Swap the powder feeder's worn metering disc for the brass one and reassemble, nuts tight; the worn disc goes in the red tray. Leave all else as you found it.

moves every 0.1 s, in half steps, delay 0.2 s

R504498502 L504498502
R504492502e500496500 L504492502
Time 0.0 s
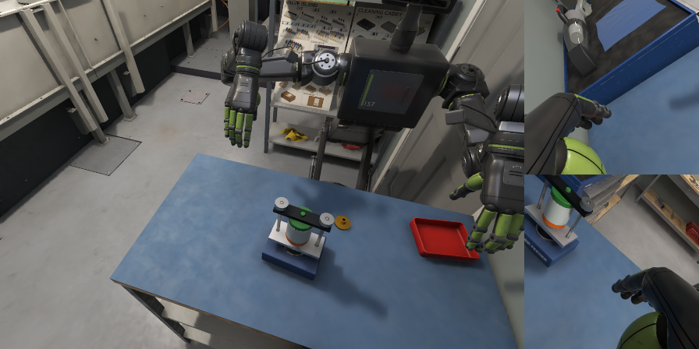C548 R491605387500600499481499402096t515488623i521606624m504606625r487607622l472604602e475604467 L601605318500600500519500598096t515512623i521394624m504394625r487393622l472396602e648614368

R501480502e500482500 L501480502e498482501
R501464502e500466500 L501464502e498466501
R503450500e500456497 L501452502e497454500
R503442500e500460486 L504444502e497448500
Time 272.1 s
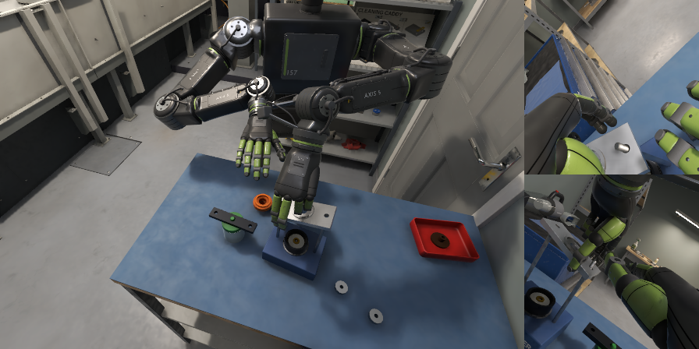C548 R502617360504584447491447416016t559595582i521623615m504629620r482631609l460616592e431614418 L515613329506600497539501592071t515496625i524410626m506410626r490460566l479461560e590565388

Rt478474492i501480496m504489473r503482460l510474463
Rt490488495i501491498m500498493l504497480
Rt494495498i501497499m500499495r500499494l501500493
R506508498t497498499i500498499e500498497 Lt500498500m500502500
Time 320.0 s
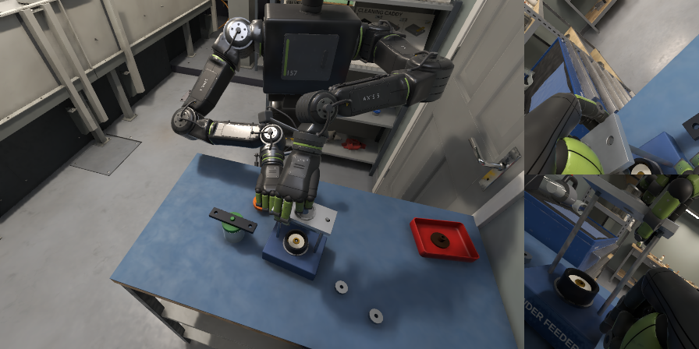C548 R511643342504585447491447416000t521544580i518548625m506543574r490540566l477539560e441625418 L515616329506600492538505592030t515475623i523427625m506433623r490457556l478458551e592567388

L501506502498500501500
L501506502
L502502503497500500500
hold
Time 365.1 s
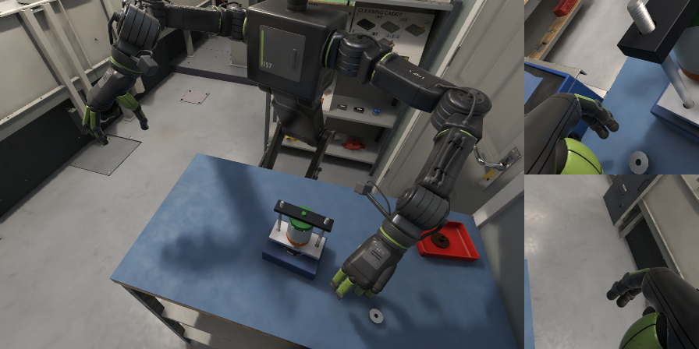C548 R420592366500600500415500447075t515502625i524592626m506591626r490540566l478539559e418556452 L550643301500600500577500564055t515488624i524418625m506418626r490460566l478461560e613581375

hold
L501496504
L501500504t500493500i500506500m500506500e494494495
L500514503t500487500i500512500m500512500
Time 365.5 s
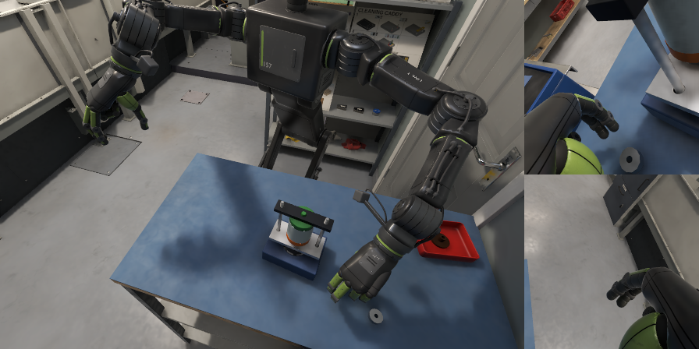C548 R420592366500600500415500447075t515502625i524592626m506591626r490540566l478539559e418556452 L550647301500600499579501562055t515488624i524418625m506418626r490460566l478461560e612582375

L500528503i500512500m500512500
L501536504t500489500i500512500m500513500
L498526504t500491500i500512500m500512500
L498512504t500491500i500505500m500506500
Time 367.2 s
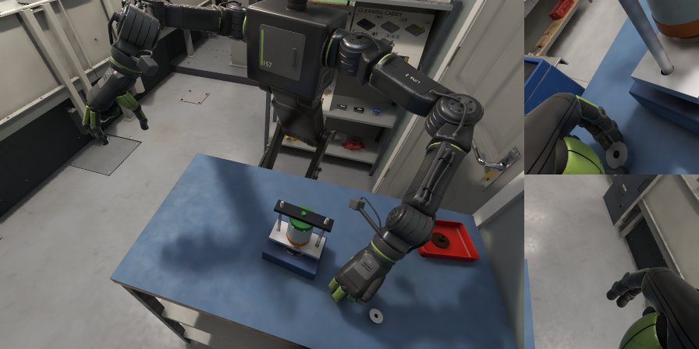C548 R420592366500600500415500447075t515502625i524592626m506591626r490540566l478539559e418555452 L550655301499600499578501562023t515474624i523435625m506436625r490460559l479460554e611584374

L498406504502448499500i500504499r500499499l500499499
L497398502502440499500
L497396502499434498500
L492398506499434498500r500499499l500499499
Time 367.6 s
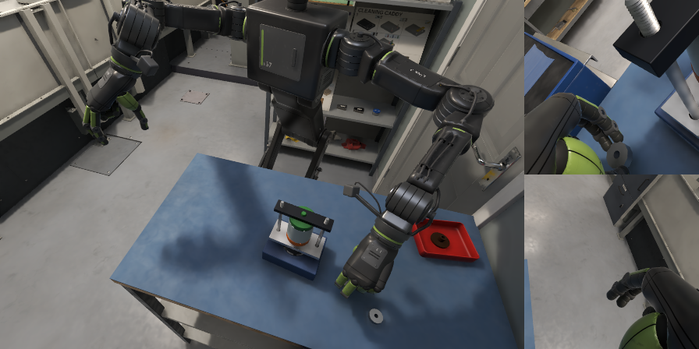C548 R420592366500600500415500447075t515502625i524592626m506591626r490540566l478539559e418555452 L550641301500600500559500581023t515474624i524435625m506436626r490459557l479460552e615578376

L482404513500434500500e470470482
L472414522500434500500
L461424532502434499500r499498499
L445436544502434499500
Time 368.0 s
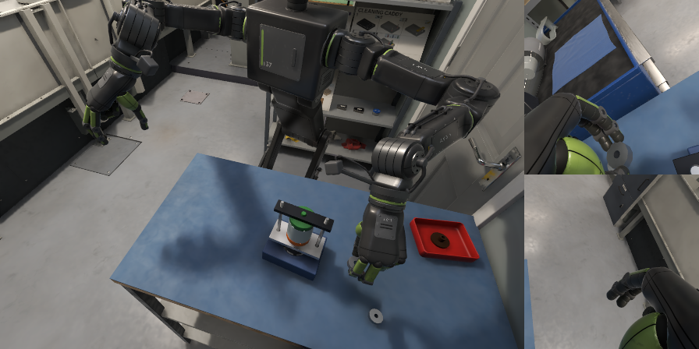C548 R420592366500600500415500447075t515502625i524592626m506591626r490540566l478539559e418556452 L548620302500600499514501599023t515474624i524435625m506436626r490458556l478458551e613573375

L435446551500436497500
L427452556500436497500e397462465
L423456561502434499500e387456472
L421458565502434499500e381446484
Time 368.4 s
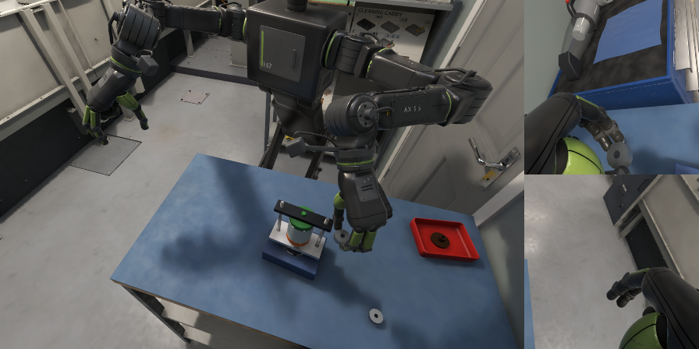C548 R420592366500600500415500447075t515502625i524592626m506591626r490540566l478539559e418556452 L538605310500600499465501594023t515474624i524435625m506436626r490457556l478458551e598567368

L421460565504436499500e377430499
L427466559504436499500e378416518
L435476553502436499500e383422529
L458504537499450498500e414456524
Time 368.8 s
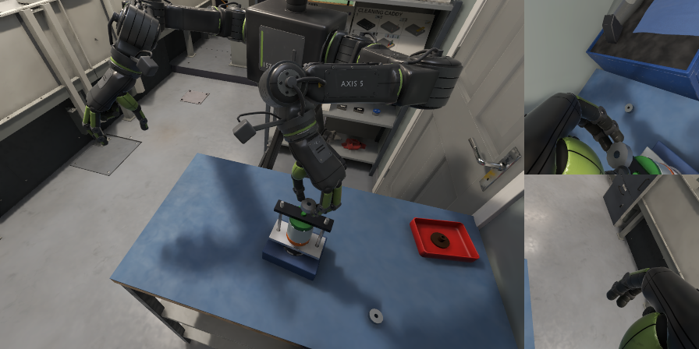C548 R419592366500600501415500447075t515502625i524592626m506591626r490540566l478539559e418556452 L521597323500600500425501566023t515474624i524435625m506436626r490457556l478458551e575554364

L481530518500468500500e451490510
L499528506501482502500e477504502
hold
hold
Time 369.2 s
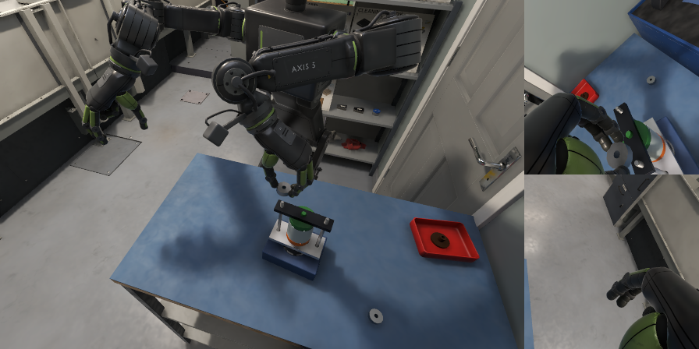C548 R419592366500600500415500447075t515502625i524592626m506591626r490540566l478539559e418556452 L511598330501600500406501534023t515474624i524435625m506436626r490457556l478458551e557544369

hold
L498498504
hold
L500500503
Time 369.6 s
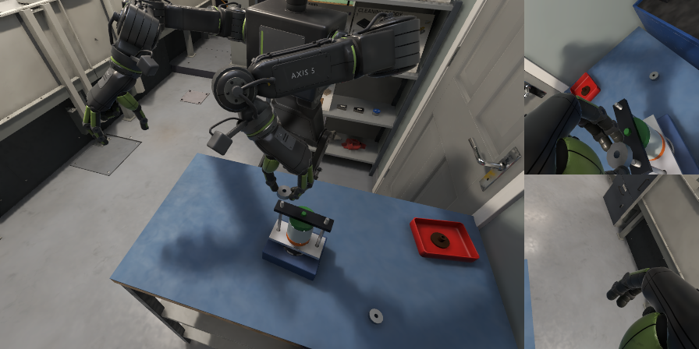C548 R420592366500600500415500447075t515502625i524592626m506591626r490540566l478539559e418556452 L512599330501600500405501531023t515474624i524435625m506436626r490457556l478458551e556544369

L502502503
L502506503e492496503
L502508503e491492504
L501506504e492496503
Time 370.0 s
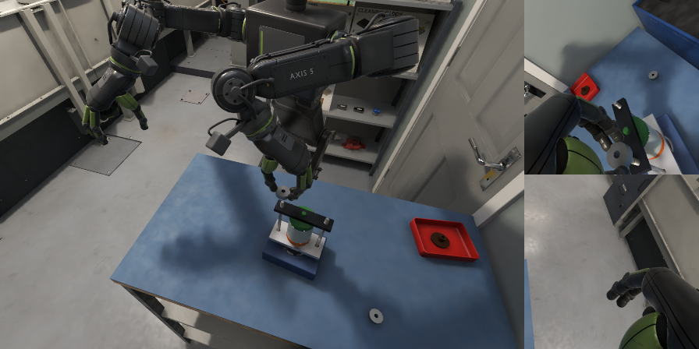C548 R419592366500600500415500447075t515502625i524592626m506591626r490540566l478539559e418556452 L512600330501600500405501531023t515474624i524435625m506436626r490457556l478458551e556544369

L501506504e493502500
L501508504
L501508504
L502508503
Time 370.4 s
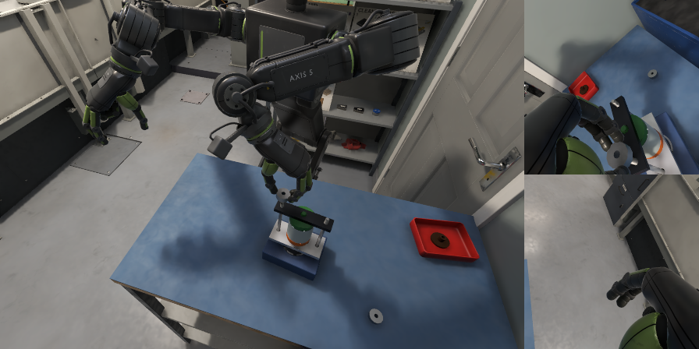C548 R419592366500600500415500447075t515502625i524592626m506591626r490540566l478539559e418556452 L512602330501600500405501531023t515474624i524435625m506436626r490457556l478458551e556543369

L502508503
L502508503
L500508503
L500508503
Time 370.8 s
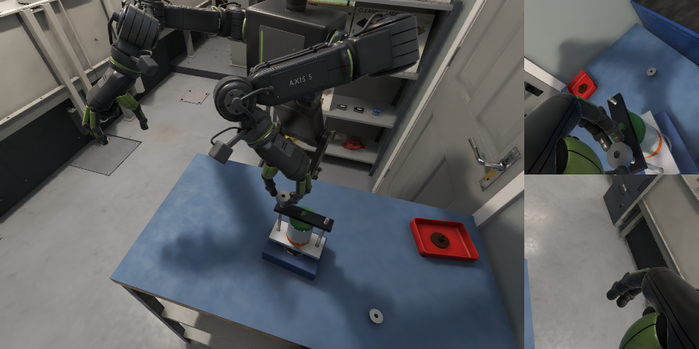C548 R419592366500600500415500447075t515502625i524592626m506591626r490540566l478539559e418556452 L512604330501600501405500531023t515474624i524435625m506436626r490457556l478458551e556544369

L500508503
L502510503
L502510503
L501506502
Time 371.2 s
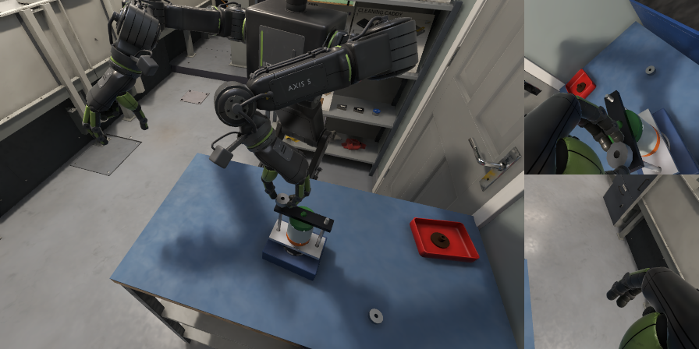C548 R419592366500600500415500447075t515502625i524592626m506591626r490540566l478539559e418556452 L512607330501600501405501531023t515474624i524435625m506436626r490457556l478458551e556545368

L500502503
L501496504
hold
hold
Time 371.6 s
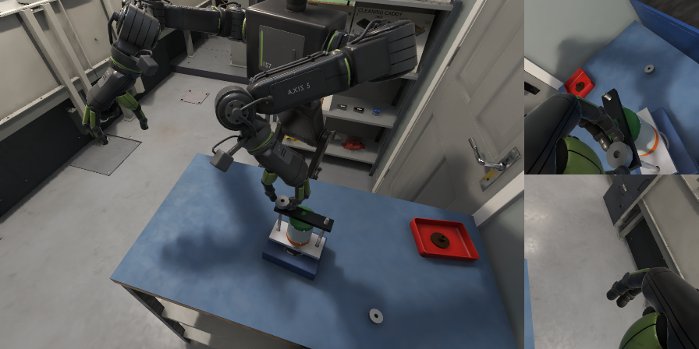C548 R419592366500600500415500447075t515502625i524592626m506591626r490540566l478539559e418556452 L512608330501600500405501531023t515474624i524435625m506437626r490457556l478458551e556546368

hold
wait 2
L502498503500516500500
L502498503500538500500
L504498502500564500500
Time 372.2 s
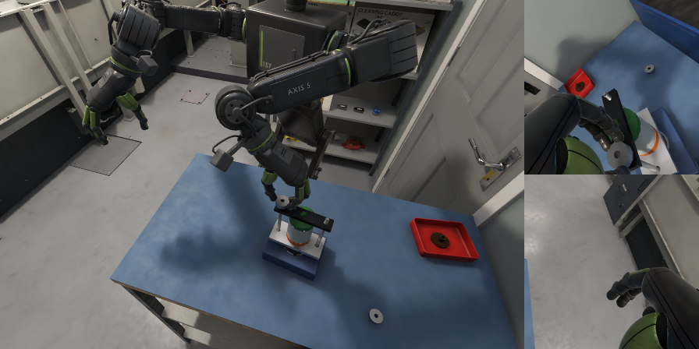C548 R420592366500600500415500447075t515502625i524592626m506591626r490540566l478539559e418556452 L512608330501600500405501531023t515474624i524435625m506437626r490457556l478458551e556546368

L503498500500588500500t499492499i499505499e564486501
L503498500501598502500
L503500500501600502500
L503500500500600500500e591510507
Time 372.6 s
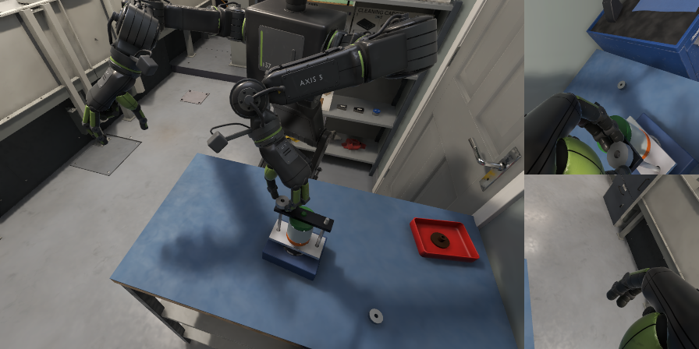C548 R419592366500600500415500447075t515502625i524592626m506591626r490540566l478539559e418556452 L512608330501600500429501570023t516474624i524435625m506437625r490457556l478458551e566543368

L502500503500600500500
L502500503500600500500
L501500502501598502500e581538511
L502500503501594502500
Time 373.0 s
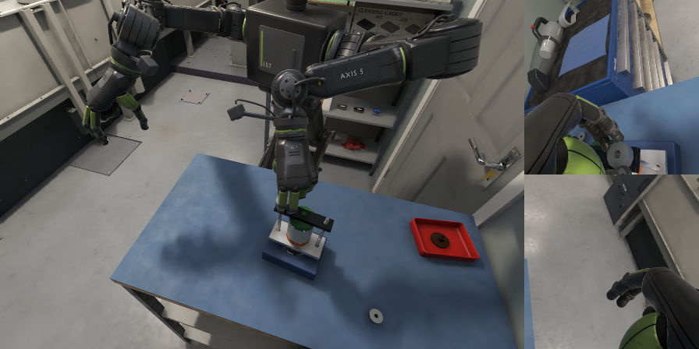C548 R419592366500600500415500447075t515502625i524592626m506591626r490540566l478539559e418556452 L512608330501600500497500600023t516474625i524435626m506437625r490457556l478458551e586545369

L502500503501590502500
L501500502501584502500
L501500502501578502500
L500500503501578502500
